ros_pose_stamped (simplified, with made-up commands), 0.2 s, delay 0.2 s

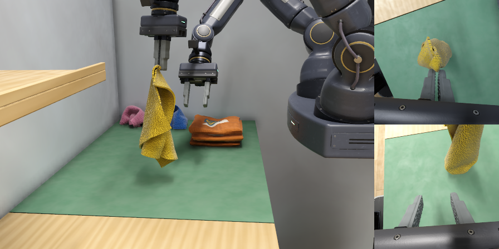R 445 -14 970, 4 61 -79, 100 -8 0, 45. L 518 121 1090, 7 16 -98, 92 -40 0, 5. Base. Camera 332 1102 1192, 12 -96 -25, -99 -12 -2
right_pose: {position: {x: 0.4450, y: -0.0138, z: 0.9697}, orientation: {x: -0.694, y: -0.642, z: -0.237, w: 0.223}}
right_gripper: {position: 0.0449}
left_pose: {position: {x: 0.5180, y: 0.1206, z: 1.0904}, orientation: {x: -0.833, y: -0.547, z: -0.073, w: 0.047}}
left_gripper: {position: 0.0046}
base: {forward: 0.0000, left: 0.0000, turn_left: 0.000}

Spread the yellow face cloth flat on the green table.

right_pose: {position: {x: 0.4597, y: 0.0152, z: 0.9777}, orientation: {x: -0.660, y: -0.659, z: -0.253, w: 0.256}}
right_gripper: {position: 0.0479}
left_pose: {position: {x: 0.5206, y: 0.1225, z: 1.0774}, orientation: {x: -0.808, y: -0.583, z: -0.070, w: 0.051}}
left_gripper: {position: 0.0000}
base: {forward: 0.0000, left: 0.0002, turn_left: 0.000}
